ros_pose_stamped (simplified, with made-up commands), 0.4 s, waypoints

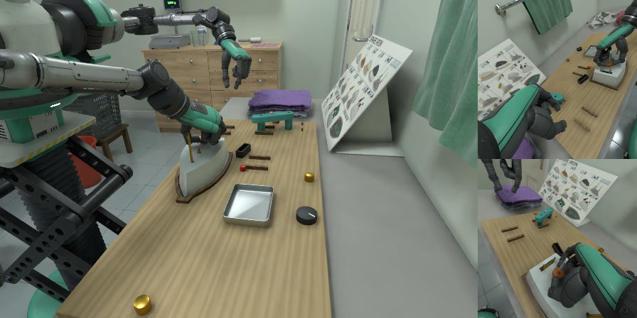R 444 48 77, -17 29 -94, 87 50 0, 10, tips 18 29 107, 18 63 108, 6 45 64, -10 42 58, -22 41 52. L 453 312 156, -12 -23 -97, -87 49 -1, 12, tips 15 -28 125, 16 -65 125, 7 -44 74, -10 -40 66, -21 -39 59. Base. Camera 669 -533 364, -21 85 -48, 98 21 -4
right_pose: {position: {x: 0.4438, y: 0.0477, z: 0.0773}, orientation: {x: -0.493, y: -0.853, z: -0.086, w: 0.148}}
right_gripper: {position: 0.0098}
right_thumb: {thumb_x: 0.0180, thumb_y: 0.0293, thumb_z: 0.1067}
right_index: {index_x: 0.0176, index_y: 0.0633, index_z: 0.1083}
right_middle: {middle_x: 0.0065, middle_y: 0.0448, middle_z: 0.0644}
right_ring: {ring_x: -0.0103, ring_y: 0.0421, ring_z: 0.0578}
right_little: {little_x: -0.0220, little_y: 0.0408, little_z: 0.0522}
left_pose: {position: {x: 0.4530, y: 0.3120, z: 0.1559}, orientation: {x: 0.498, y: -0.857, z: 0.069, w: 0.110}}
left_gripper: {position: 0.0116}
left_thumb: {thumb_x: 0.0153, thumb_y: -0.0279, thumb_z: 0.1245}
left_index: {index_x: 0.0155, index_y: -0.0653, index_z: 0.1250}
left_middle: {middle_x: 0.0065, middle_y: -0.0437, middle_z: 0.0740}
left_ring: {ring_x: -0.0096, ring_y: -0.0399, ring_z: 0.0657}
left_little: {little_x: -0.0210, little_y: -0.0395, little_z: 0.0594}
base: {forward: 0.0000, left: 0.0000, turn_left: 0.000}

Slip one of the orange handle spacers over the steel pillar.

right_pose: {position: {x: 0.4440, y: 0.0479, z: 0.0677}, orientation: {x: -0.494, y: -0.853, z: -0.087, w: 0.147}}
right_gripper: {position: 0.0000}
right_thumb: {thumb_x: 0.0179, thumb_y: 0.0314, thumb_z: 0.1054}
right_index: {index_x: 0.0186, index_y: 0.0572, index_z: 0.1051}
right_middle: {middle_x: 0.0065, middle_y: 0.0448, middle_z: 0.0645}
right_ring: {ring_x: -0.0105, ring_y: 0.0422, ring_z: 0.0578}
right_little: {little_x: -0.0216, little_y: 0.0408, little_z: 0.0523}
left_thumb: {thumb_x: 0.0160, thumb_y: -0.0278, thumb_z: 0.1245}
left_index: {index_x: 0.0154, index_y: -0.0654, index_z: 0.1250}
left_middle: {middle_x: 0.0065, middle_y: -0.0438, middle_z: 0.0737}
left_ring: {ring_x: -0.0097, ring_y: -0.0398, ring_z: 0.0656}
left_little: {little_x: -0.0208, little_y: -0.0395, little_z: 0.0595}
base: {forward: 0.0000, left: 0.0001, turn_left: 0.000}
